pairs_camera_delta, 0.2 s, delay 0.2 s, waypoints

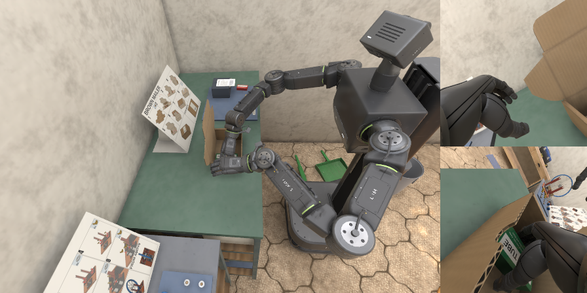R 35 61 1045, -21 63 75, -7 76 -65, 71, tips 13 -2 104, 17 81 105, 3 82 105, -10 81 102, -23 82 89. L 6 85 828, -34 42 84, 94 23 26, 44, tips 12 -11 105, 18 -68 106, 4 -68 106, -10 -68 103, -23 -70 91. Base. Camera 844, -10 -66 -75

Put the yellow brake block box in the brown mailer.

R: position x=+5 y=-73 z=-61 rotation rx=+0.0 ry=-0.1 rz=-0.1 grip=-1 thumb thumb_x=+0 thumb_y=+0 thumb_z=+0 index index_x=+0 index_y=+1 index_z=+0 middle middle_x=+1 middle_y=-2 middle_z=+0 ring ring_x=+0 ring_y=+1 ring_z=+0 little little_x=+0 little_y=+1 little_z=+0 | L: position x=+0 y=+0 z=+0 rotation rx=+0.0 ry=+0.1 rz=+0.1 grip=+1 thumb thumb_x=+0 thumb_y=+0 thumb_z=+0 index index_x=+0 index_y=+0 index_z=+0 middle middle_x=+0 middle_y=+0 middle_z=+0 ring ring_x=+0 ring_y=+0 ring_z=+0 little little_x=+0 little_y=+0 little_z=+0 | base forward=+0 left=-1 turn_left=+0.0
